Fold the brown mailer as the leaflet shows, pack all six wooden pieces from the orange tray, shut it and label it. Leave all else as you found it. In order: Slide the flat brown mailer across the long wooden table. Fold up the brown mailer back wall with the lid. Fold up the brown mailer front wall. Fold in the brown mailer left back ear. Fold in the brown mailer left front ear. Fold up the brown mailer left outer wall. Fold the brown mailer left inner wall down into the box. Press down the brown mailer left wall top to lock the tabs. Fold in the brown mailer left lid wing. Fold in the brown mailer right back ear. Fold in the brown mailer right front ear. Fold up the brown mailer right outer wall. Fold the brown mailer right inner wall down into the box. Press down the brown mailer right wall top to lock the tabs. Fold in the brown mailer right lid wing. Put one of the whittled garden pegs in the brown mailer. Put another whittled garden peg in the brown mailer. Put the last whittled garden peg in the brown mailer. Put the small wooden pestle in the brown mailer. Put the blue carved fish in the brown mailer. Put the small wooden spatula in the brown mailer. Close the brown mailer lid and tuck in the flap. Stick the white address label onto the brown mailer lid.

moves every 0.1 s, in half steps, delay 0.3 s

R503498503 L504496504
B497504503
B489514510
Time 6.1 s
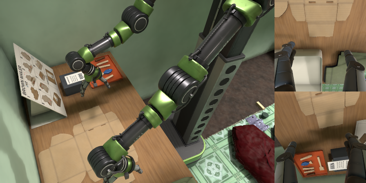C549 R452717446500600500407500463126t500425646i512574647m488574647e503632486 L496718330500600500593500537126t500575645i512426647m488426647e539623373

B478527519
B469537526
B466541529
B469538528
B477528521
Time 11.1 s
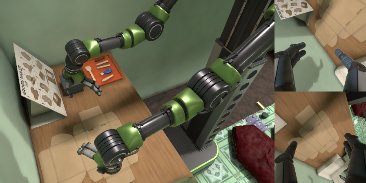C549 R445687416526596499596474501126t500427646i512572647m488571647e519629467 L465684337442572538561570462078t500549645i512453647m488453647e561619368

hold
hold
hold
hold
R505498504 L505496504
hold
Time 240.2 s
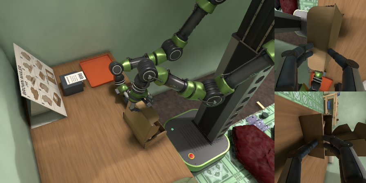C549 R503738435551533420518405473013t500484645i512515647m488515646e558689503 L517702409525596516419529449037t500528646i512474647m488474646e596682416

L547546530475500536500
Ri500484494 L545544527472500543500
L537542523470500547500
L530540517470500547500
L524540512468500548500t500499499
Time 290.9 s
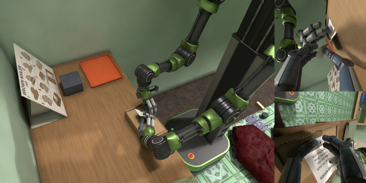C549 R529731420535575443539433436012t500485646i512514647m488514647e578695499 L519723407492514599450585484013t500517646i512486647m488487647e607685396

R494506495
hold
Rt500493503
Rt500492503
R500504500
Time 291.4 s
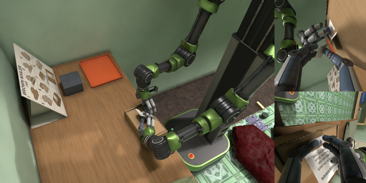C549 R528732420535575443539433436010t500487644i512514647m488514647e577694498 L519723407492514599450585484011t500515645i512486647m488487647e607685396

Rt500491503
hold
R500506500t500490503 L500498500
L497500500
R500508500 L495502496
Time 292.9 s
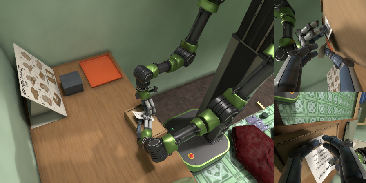C549 R527732420535575443539433436010t500487645i512514647m488514647e577694498 L516725405493513599451586485014t500518646i512486647m488487647e602681393

Rt500485504
R507508502 Lt500496498
Rt500484504 Lt500496498
Lt500495498
Rt500484504
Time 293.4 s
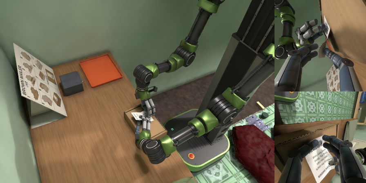C549 R527732419534575443539433437010t500487645i512514647m488514647e577694498 L515725404493513599451586485013t500517646i512486647m488487647e600680392

R504508502t500484504
R504506502
R504498502t500483504
R504490502 Lt500498499
R504482502
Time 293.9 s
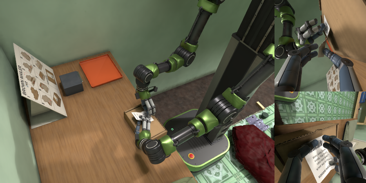C549 R527732419534575443539433437011t500486645i512514647m488514647e577694498 L515725404493513599451586485011t500515645i512486647m488487647e600680392

R502474503
R502470503t500491502 Lt500499500
R502470503t500496500
Rt500508498
R501488502t500512497 Lt500501500
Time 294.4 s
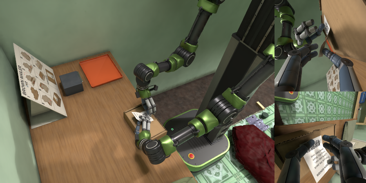C549 R527728419535575443539433436025t500472649i512514647m488514647e577694497 L514725403493513599451586485010t500514645i512486647m488487647e600680392

Rt500512497
hold
Lt500501501
Lt500501501
Lt500501501
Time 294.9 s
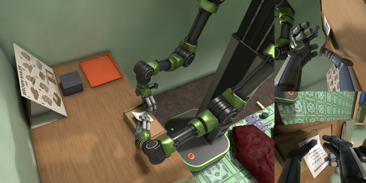C549 R527725420535575443539433436013t500484646i512514647m488514647e576694497 L514725403493513599451586485010t500514645i512486647m488487647e600680392

Lt500501500
Lt500501500
R498500507499498498500 Lt500499500i500505500m500505500
R478502524495498496500 L502498503t500499500
R459502542491498494500 Li500505500m500506500
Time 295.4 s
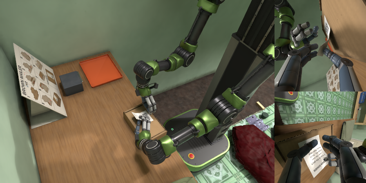C549 R527725420535575443539433436012t500485645i512514647m488514647e576694497 L514725403493513599451586485012t500515646i512486647m488487647e600680392

R446504558488498494500 Li500505500m500506500
R441506561488498494500 Li500505500m500505500
R442508560489498496500 Lt500497499i500501499m500502499
R449512552491500494500 Lt500494498i500502498m500503498
R467518537 Lt500493498i500502498
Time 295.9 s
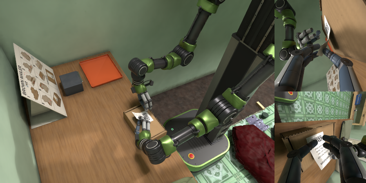C549 R520726427538570440537429441012t500485645i512514647m488514647e574694500 L514725403493513599451586485004t500515646i512493647m488494647e601680392

R483522520 Lt500494498i500503499m500503498
R496522508
R500518503 Li500503499m500503499
R501516502
R501512502
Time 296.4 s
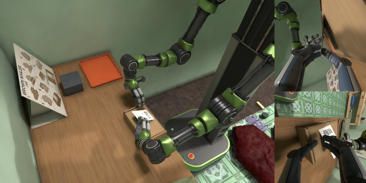C549 R513730434540566437535425444012t500485645i512514647m488514647e571693502 L514725403493513599451586485000t500510644i512495646m488496645e601680392

R503510500 Li500503499
hold
Rt500496502
Rt500494503
Rt500493503
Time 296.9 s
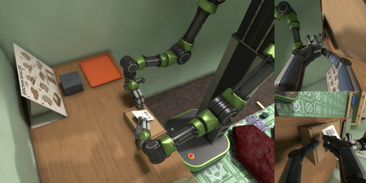C549 R513732434540567437536425444008t500489644i512514647m488514647e571694502 L514725404493513599451586485000t500510644i512495645m488496646e601680392

Rt500492503
Rt500491503
R503506500t500490503
R503508500
Rt500489504
Rt500488504 Li500503499
Rt500487504
Rt500486504
Rt500485505
Rt500484505
Rt500483505
hold
R504510499t500482505
hold
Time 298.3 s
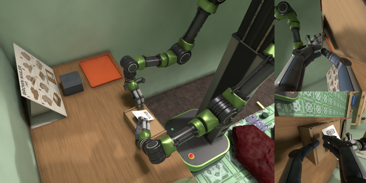C549 R513731434540567437536425444008t500489645i512514647m488514647e571694502 L515725403493513599451586485000t500510644i512495646m488496646e600680392

Rt500481505
Rt500480504
R503510500
Rt500479505
R503508500t500479505
Rt500478505
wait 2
Rt500478505 L502498503496498505500
R503510500 L505496506491498514500
R503508500 L510494510485498521500
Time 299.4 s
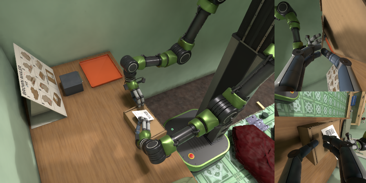C549 R513731434540567437536425444010t500487645i512514647m488514647e571693502 L515725403493513599450586485000t500510644i512495646m488496646e600680392

Rt500478504 L511492512483498525500
Rt500478504 L511490512482498526500
L510490510483498527500
R501510502 L510488510483498527500
R501508502 L509486508485500526500
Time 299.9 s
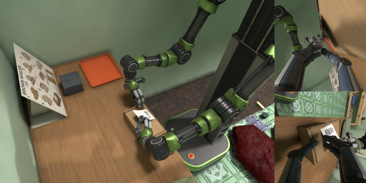C549 R513731434540567437536425444012t500485646i512514647m488514647e571693502 L516724405489521597440577477000t500510644i512495646m488496646e607685396

L508484507485500523500
L505482504489500518500
L502482503491500514500
Rt500481504 L500480500494500512500
L501478502494500509500
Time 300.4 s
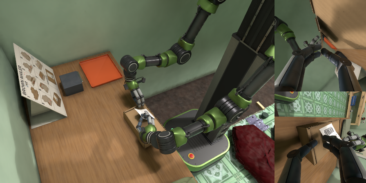C549 R513730434540567437536425444013t500484646i512514647m488514647e571693502 L518721406484529594428562469000t500510644i512495646m488496646e615690400

L501476502496500508500
R501508502 L504472505
Rt500482504 L505470506i500504499
L506468505
L506468505
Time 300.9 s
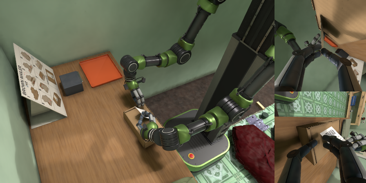C549 R513730434540567437536425444013t500484646i512514647m488514647e571693502 L518717406482532593424556466000t500510644i512495646m488496646e617691402

Rt500483504 L505476504m500504499
Rt500484503
L502494503
hold
Rt500485503 Li500504498
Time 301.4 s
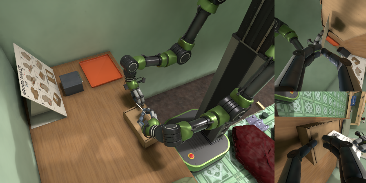C549 R513730434540567437536425444014t500483646i512514647m488514647e571693502 L519711407482532593424555466000t500510644i512496646m488496646e618692402

hold
hold
Rt500485503
L498500501
Rt500486503
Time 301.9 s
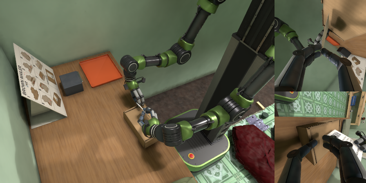C549 R513730434540567437536425444013t500484646i512514647m488514647e571693502 L519711407482532593424556466000t500510644i512496646m488496646e618692402

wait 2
Rt500486503 L509502506500502503500
Rt500487503 L518502511500504503500
R501510502 L525504517502506503500
L526504518502508503500
L522508516
R501508502 L516512511501506502500
L505514504
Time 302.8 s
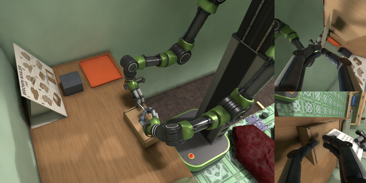C549 R513730434540567437536425444012t500484646i512514647m488514647e571693502 L522712409483531594423555468000t500510644i512496646m488496646e620693403

L496514498
L488514491
R501510502t500487504 L484516489
L481518487
R501508502 L479520488
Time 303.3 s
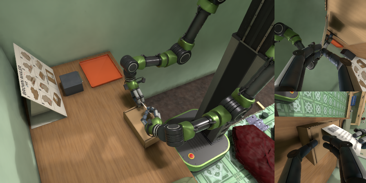C549 R513731434540567437536425444012t500485645i512514647m488514647e571693502 L523714410486530594421554471000t500510644i512496646m488496646e620693403

R503508500t500486503 L479522488
R503508500 L482524489
L482524489
L484526489
L487528492
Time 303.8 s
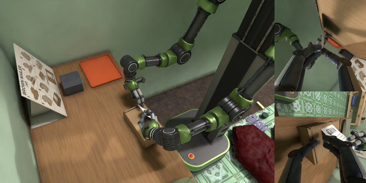C549 R513731434540567437536425444011t500486646i512514647m488514647e571693502 L519718407486530594421554471000t500510644i512496646m488496646e616691401

L490528493
L491526494t500496499m500505497
R503510500 L494524495
L495522496
L495520496
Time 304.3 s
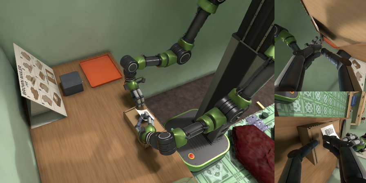C549 R513731434540567437536425444011t500486645i512514647m488514647e571693502 L516723405486530594421554471000t500510644i512496646m488496646e613689399

Rt500485504 L496514498
Lm500503499
Rt500484504
hold
L501500502
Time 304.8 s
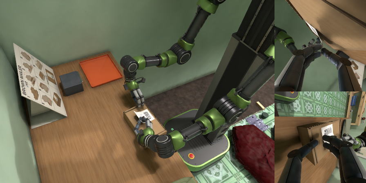C549 R513731434540567437536425444011t500486645i512514647m488514647e571693502 L515728404486530594421554471000t500510645i512496646m488496646e611688398

hold
R503504500
R503496500 L501500502
R503486500t500483504 L503500500
R501474502
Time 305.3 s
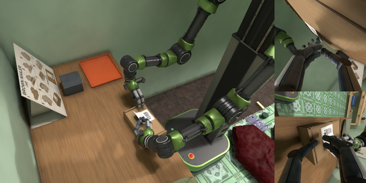C549 R513731434540567437536425444011t500486645i512514647m488514647e571693502 L515728404486530594421554471000t500510645i512496646m488496646e612688398

R504470499500498500500t500487503 L504500502
R508468494501496502500t500492501 L506500501
R522476479506492505500t500499500
R540484456513488510500t500511497 L506500501
R555494440518484514500t500513497
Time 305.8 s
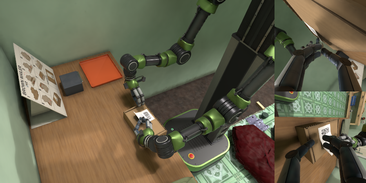C549 R513727434540567437536425444025t500472649i512514647m488514647e571693501 L515728405486530594421554471000t500510645i512496646m488496646e612688399

R564500428521480515500t500511497
R558506430518482514500
R548510437t500503499
R535514449506494505500
R522518466
